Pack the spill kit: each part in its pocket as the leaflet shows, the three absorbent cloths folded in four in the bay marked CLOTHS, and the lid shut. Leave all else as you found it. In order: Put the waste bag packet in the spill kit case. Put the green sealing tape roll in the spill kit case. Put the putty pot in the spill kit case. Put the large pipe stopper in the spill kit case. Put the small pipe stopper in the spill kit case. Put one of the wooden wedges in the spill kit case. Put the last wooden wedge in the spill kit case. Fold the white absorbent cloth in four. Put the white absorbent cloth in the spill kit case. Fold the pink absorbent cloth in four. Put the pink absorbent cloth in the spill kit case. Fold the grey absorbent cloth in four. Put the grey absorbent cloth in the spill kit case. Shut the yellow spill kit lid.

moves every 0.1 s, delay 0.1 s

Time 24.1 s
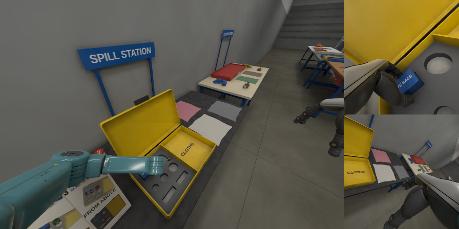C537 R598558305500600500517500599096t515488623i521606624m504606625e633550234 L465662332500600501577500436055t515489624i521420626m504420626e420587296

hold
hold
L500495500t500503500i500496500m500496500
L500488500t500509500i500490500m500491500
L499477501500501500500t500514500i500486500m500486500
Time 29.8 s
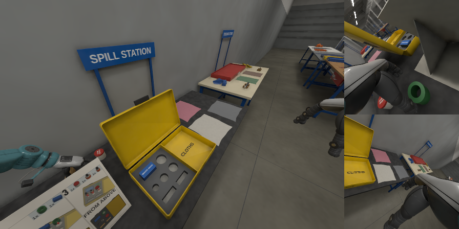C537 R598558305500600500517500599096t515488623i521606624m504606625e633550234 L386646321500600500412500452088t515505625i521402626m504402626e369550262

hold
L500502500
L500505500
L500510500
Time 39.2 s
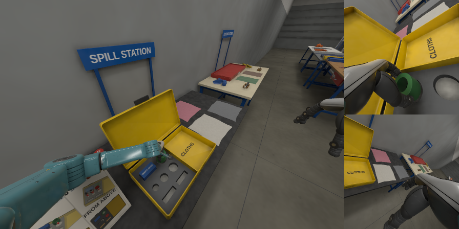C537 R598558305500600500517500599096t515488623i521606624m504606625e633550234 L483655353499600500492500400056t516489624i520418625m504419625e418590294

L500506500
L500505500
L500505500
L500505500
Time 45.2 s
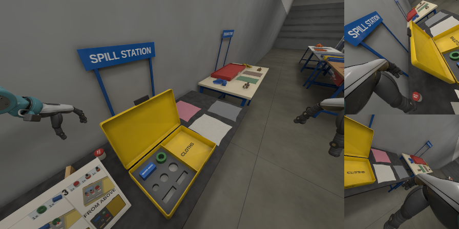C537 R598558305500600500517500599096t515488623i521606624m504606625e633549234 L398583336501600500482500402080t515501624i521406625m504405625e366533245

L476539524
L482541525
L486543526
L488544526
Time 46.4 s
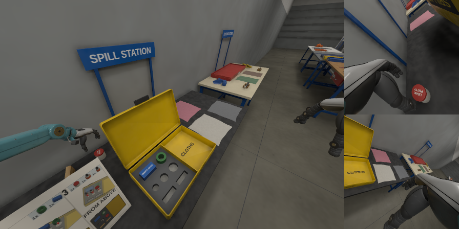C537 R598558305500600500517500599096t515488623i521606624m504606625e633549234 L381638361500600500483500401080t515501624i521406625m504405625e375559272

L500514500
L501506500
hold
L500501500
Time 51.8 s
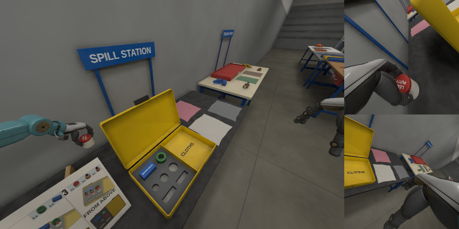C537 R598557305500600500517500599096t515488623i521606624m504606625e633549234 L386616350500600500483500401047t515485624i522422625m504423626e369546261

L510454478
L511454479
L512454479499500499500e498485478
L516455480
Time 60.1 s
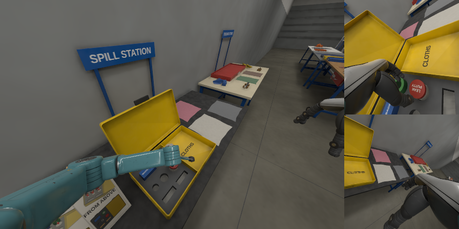C537 R598558305500600500517500599096t515488623i521606624m504606625e633550234 L498642339500600500519500402051t515487624i521421625m504420625e431592296

L470459498499497500500t500499500i501500500m500501500e473485505
L469459498499497500500
L468459498499497501500i500499500
L468459498500497501500
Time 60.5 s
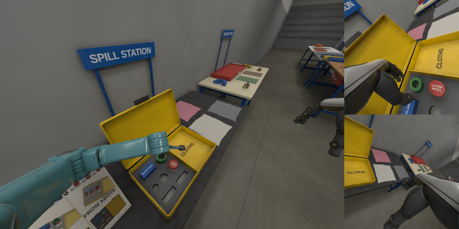C537 R598558305500600500517500599096t515488623i521606624m504606625e633549234 L485624339501600500523500403047t515484624i522422625m504422625e419586298

L468460498500496501500
L467461498499496501500e477478502
L466461499499496500500e471467503
L464462499500496500500e467458501
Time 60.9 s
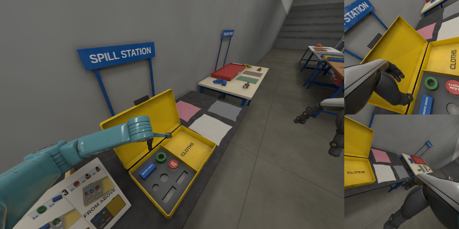C537 R598558305500600500517500599096t515488623i521606624m504606625e633549234 L471606338500600500527500404047t515484624i521422625m504422625e409578298

L463463499500496501500e466454497
L462464499499496501500e467453492
L461466499499495500500e467456485
L460468499499495500500e469467480
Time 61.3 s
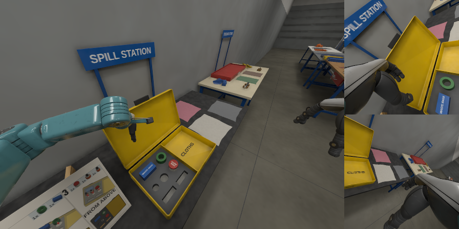C537 R598558305500600500517500599096t515488623i521606624m504606625e633550234 L456591337499600501533501406047t515484624i521422625m504422625e395559297

L458469499500494500500e472477476
L457472498500493500500
L455477496500491500500
L452485493500489500500
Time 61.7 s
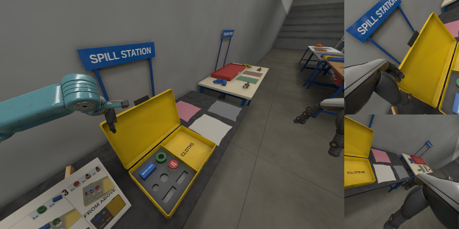C537 R598558305500600500517500599096t515488623i521606624m504606625e633550234 L438578336500600501541500409047t515484624i521422625m504422625e382548287

L451494491500487500500
L452503488499484501500
L456512485500483501500
L460519484500482500500
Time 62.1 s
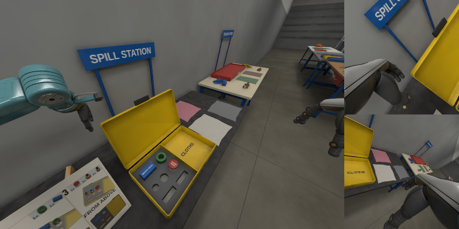C537 R598558305500600500517500599096t515488623i521606624m504606625e634550234 L417574333500600500558500418047t515484624i521422625m504422625e373544272

L462523484500482500500
L463525484500482500500
L464526483500482501500
L465525483500482501500
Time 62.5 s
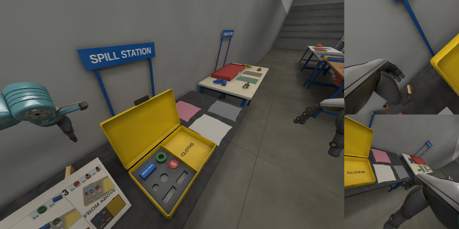C537 R598558305500600500517500599096t515488623i521606624m504606625e633550234 L401584326500600500577500436047t515484624i521422625m504422625e368541258

L465525483500482500500
L464526483500482500500
L464526483500482500500
L465525483500482500500
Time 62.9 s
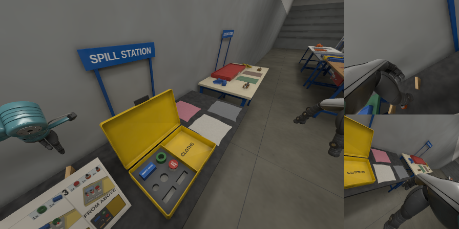C537 R598558305500600500517500599096t515488623i521606624m504606625e633550234 L385595318500600500591500459047t515484624i521422625m504422625e366537249

L467523483500482500500
L468522483500483500500
L470520484500483501500
L473518483500482501500
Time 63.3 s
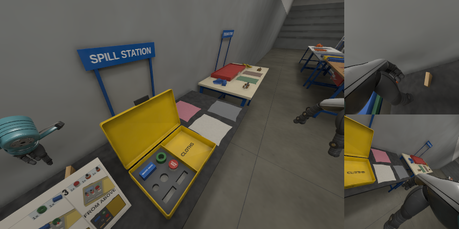C537 R598558305500600500517500599096t515488623i521606624m504606625e633550234 L371605311500600500599500485047t515484624i521422625m504422625e366534244

L477516483500482500500
L479514483500482500500
L481511483500482500500
L483509483500482500500e500503499
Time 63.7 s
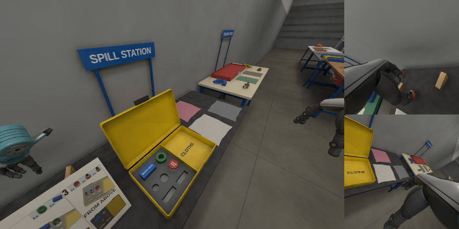C537 R598558305500600500517500599096t515488623i521606624m504606625e633550234 L360612304500600500599500511047t515484624i521422625m504422625e366534243

L486507483500482500500e500504499
L488506484500483500500
L488506483500483500500
L488506483499482500500
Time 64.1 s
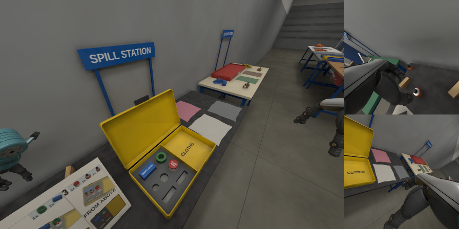C537 R598558305500600500517500599096t515488623i521606624m504606625e633550234 L354615297500600501593500537047t515484624i521422625m504422625e366534242

L488507483499482500500
L488510483500482500500
L487518483500482501500
L488527484500483501500
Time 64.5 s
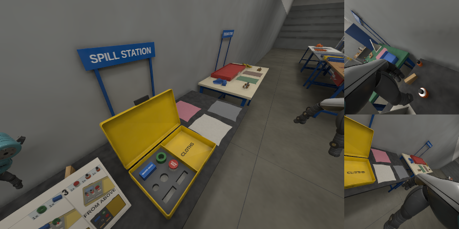C537 R598558305500600500517500599096t515488623i521606624m504606625e633550234 L349619289500600500580500560047t515484624i521422625m504422625e366534242

L491538487500487500500
L493545491500491500500
L496542495500495500500
L499533498500498500500
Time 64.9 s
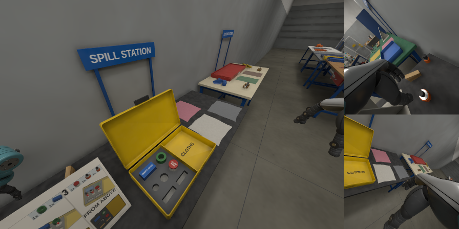C537 R598558305500600500517500599096t515488623i521606624m504606625e633550234 L344634283500600500566500575047t515484624i521422625m504422625e366539248

L500522499500499500500
L500513500
L500506501
hold
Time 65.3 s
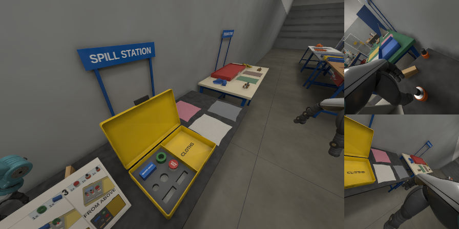C537 R598558305500600500517500599096t515488623i521606624m504606625e633550234 L344645283500600500564500577047t515484624i521422625m504422625e367544253

hold
hold
L500502500
L500505500
L500510500
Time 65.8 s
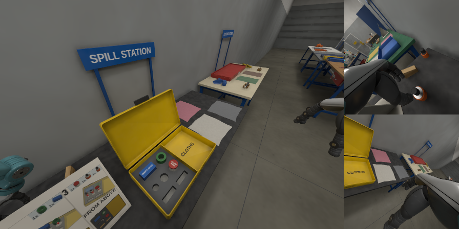C537 R598558305500600500517500599096t515488623i521606624m504606625e633550234 L344645283500600500564500577047t515484624i521422625m504422625e367545254

L499515500
L499518500
L500520500
L500522500
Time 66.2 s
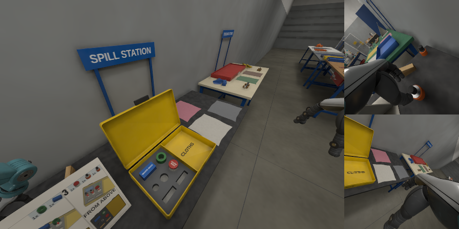C537 R598558305500600500517500599096t515488623i521606624m504606625e633550234 L344651283500600500564500577047t515484624i521422625m504422625e368548257

L500521500
L499518500
L500514501
L500510501
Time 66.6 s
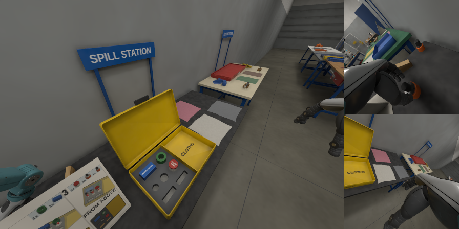C537 R598558305500600500517500599096t515488623i521606624m504606625e633550234 L344660283500600500564500577047t515484624i521422625m504422625e369554261

L500505500
L500502500
hold
hold
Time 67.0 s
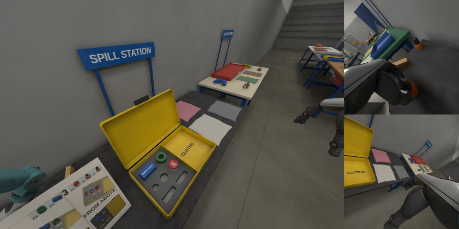C537 R598558305500600500517500599096t515488623i521606624m504606625e633550234 L344663283500600500564500577047t515484624i521422625m504422625e370556263

L500500500t500497500i500503500m500503500
Lt500495500i500505500m500505500
Li500505500m500505500
Lt500496500i500505500m500505500
Lt500496500i500505500m500505500
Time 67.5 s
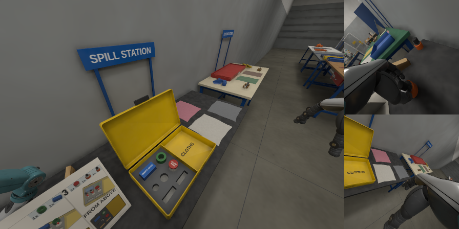C537 R598558305500600500517500599096t515488623i521606624m504606625e633550234 L344663283500600500564500577039t515480624i521426625m504427625e370556263

Lt500496500i500505500m500505500
Lt500496500i500505500m500505500
Lt500495500i500505500m500505500
Lt500495500i500505500m500505500
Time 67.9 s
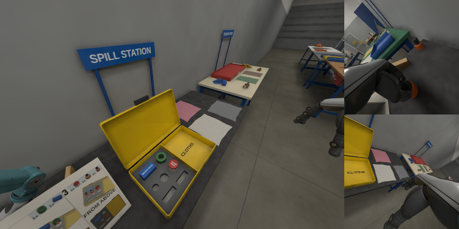C537 R598558305500600500517500599096t515488623i521606624m504606625e633550234 L344663283500600500564500577028t516476625i521432625m504433625e370556263

Lt499495500i500505500m500505500
Lt499495500i500505500m500505500
Lt500495500i500505500m500506500
Lt500498500i500501500m500501500
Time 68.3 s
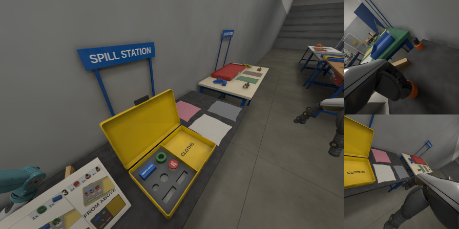C537 R598558305500600500517500599096t515488623i521606624m504606625e633550234 L344663283500600500564500577017t515471625i521438626m504439626e370556262

Lt500493498i500503499m500502499
Lt501488496i500506497m500503497
Lt501486495i499508497m500505497
Lt501489497i499507498m500504498
Lt500492498i499505499
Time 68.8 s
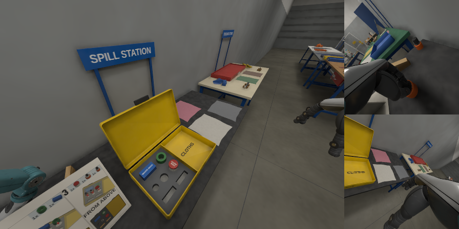C537 R598558305500600500517500599096t515488623i521606624m504606625e633550234 L344663283500600500564500577014t515469624i521439625m504439625e370556263

Li500506498
hold
hold
L500495500
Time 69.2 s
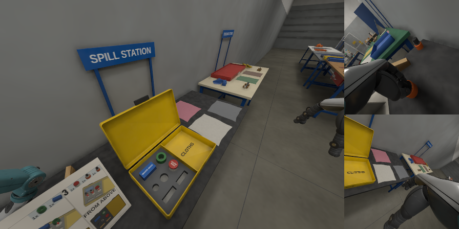C537 R598558305500600500517500599096t515488623i521606624m504606625e633550234 L344663283500600500564500577015t515469624i521440625m504439625e370556263

L500487500
L501476501500501500500
L502465503500502500500
L506457506500505500500t501490497
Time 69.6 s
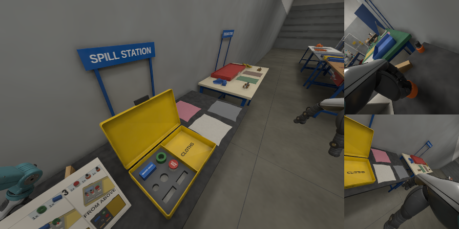C537 R598558305500600500517500599096t515488623i521606624m504606625e634550234 L344656283500600500565500576015t515469624i521440625m504439625e369552260

L509454510500508500500t501488497i499507498
L514456517500512500500t501487496m501504498
L518461522499515500500
L520469524499517499500i500508497
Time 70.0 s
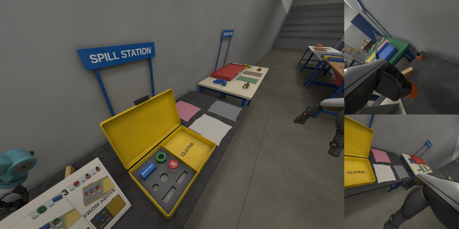C537 R598558305500600500517500599096t515488623i521606624m504606625e633550234 L349637289499600500575500566014t515469624i521439625m504439625e366542252

L520477525500517499500m500505498
L521482525500517500500
L522483526500518500500
L521483526500518500500
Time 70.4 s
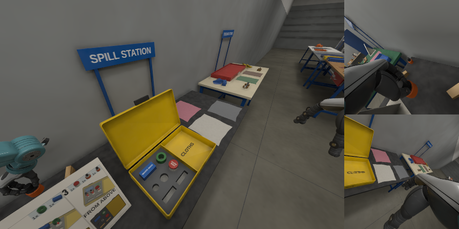C537 R598558305500600500517500599096t515488623i521606624m504606625e633550234 L357627300500600500589500545014t515469624i522440625m504439625e366540251

L521483525500518500500
L521483524500518500500
L521482523500518500500
L521481522500518499500
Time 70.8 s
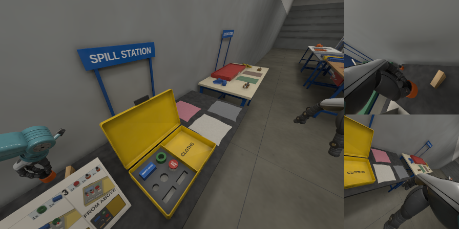C537 R598558305500600500517500599096t515488623i521606624m504606625e633550234 L366619310499600500598501520014t515469624i522440625m504439625e367541253

L522480520500518499500
L522479517500518500500
L522478515500518500500
L522477513500517500500
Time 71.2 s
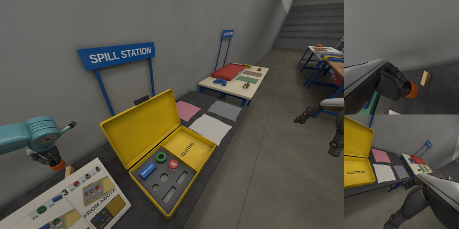C537 R598558305500600500517500599096t515488623i521606624m504606625e633550234 L376610318500600500600500493014t515469624i522440625m504439625e367542255

L522475511500517500500
L523474508500518500500
L523474507500518499500
L523473506500518499500
